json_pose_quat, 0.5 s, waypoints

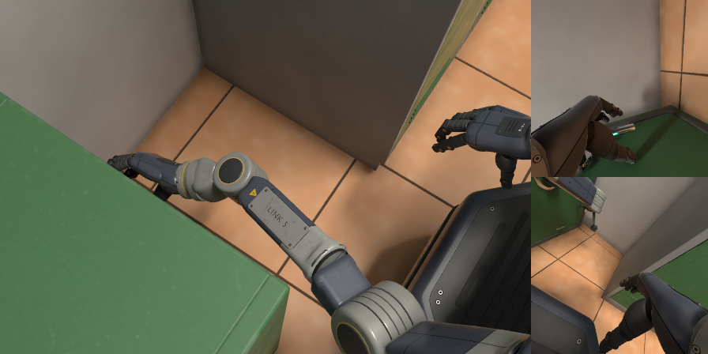R 272 -117 298, 0 0 -100, 100 0 0, 96, tips 15 -12 123, 21 106 124, 4 106 125, -13 107 122, -28 104 102. L 718 221 194, 34 76 -55, -92 40 -1, 75, tips 15 -3 127, 22 -89 129, 4 -97 128, -15 -93 125, -29 -96 107. Camera 331 374 1187, 20 -30 -93, -83 -56 0
{"right": {"position": [0.272, -0.117, 0.298], "rotation": [0.001, -0.707, -0.707, 0.000], "gripper": 0.096, "thumb": [0.015, -0.012, 0.123], "index": [0.021, 0.106, 0.124], "middle": [0.004, 0.106, 0.125], "ring": [-0.013, 0.107, 0.122], "little": [-0.028, 0.104, 0.102]}, "left": {"position": [0.718, 0.221, 0.194], "rotation": [0.398, -0.485, 0.735, 0.256], "gripper": 0.075, "thumb": [0.015, -0.003, 0.127], "index": [0.022, -0.089, 0.129], "middle": [0.004, -0.097, 0.128], "ring": [-0.015, -0.093, 0.125], "little": [-0.029, -0.096, 0.107]}}

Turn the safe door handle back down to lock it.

{"right": {"position": [0.271, -0.116, 0.298], "rotation": [0.000, -0.705, -0.709, 0.000]}, "left": {"position": [0.695, 0.176, 0.219], "rotation": [0.411, -0.491, 0.715, 0.281], "gripper": 0.096, "thumb": [0.015, 0.013, 0.122], "index": [0.021, -0.106, 0.125], "middle": [0.004, -0.107, 0.126], "ring": [-0.012, -0.107, 0.122], "little": [-0.028, -0.104, 0.102]}}
